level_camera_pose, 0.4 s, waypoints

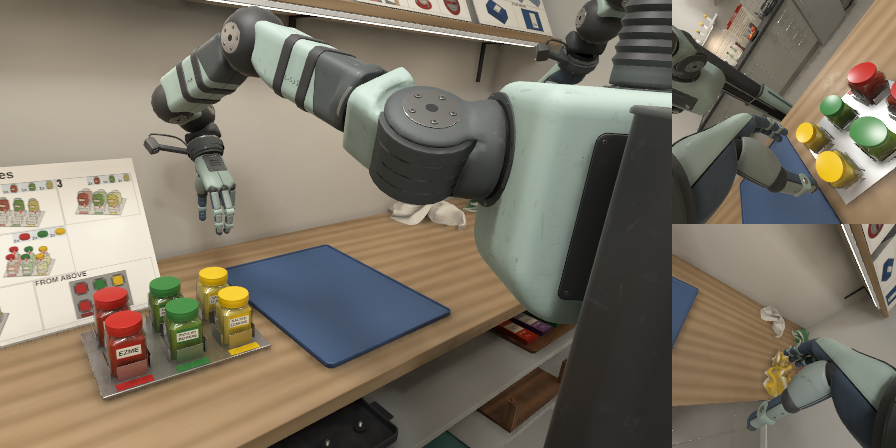R 398 89 907, 0 100 0, -4 0 100, 81, tips 13 -10 103, 18 89 104, 3 90 105, -11 90 102. L -199 289 796, 1 100 0, -61 1 79, 67, tips 16 1 105, 19 -79 106, 5 -78 105, -8 -33 53. Base. Camera 485, 2 33 94, 100 -7 0
R599522477500600500496500600081t500500500i500500500m500500500r500500500 L450572449501600500439501579067t500500500i500500500m500500500r500500500 B500500500

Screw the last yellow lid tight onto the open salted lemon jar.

L450565449501600499433502574081t497510499i501490499m500489500r500500503
